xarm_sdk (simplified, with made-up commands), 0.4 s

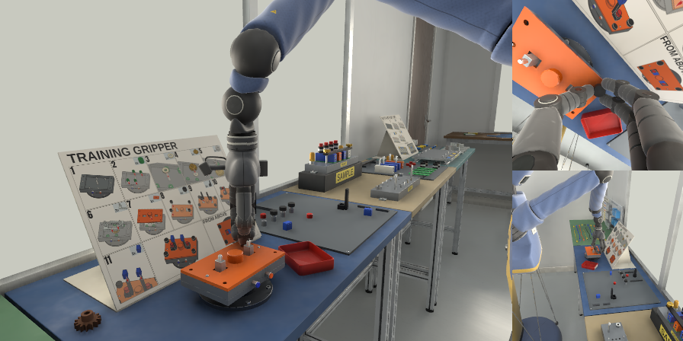R 619 109 78, 2 -2 -100, 65 -76 3, 9, tips 0 -17 176, 15 16 178, -15 14 177. Base. Camera 185 646 342, 59 -79 -19, -80 -60 -1
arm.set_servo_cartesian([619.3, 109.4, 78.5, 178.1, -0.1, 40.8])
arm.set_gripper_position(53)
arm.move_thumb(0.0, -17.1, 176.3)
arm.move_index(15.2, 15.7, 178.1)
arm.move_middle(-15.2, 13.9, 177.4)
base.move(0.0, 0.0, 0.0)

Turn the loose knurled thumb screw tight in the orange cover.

arm.set_servo_cartesian([622.4, 109.9, 78.2, 178.0, -0.1, -6.8])
arm.set_gripper_position(0)
arm.move_thumb(0.0, 2.7, 167.3)
arm.move_index(15.2, 0.1, 172.2)
arm.move_middle(-15.2, 1.3, 172.5)
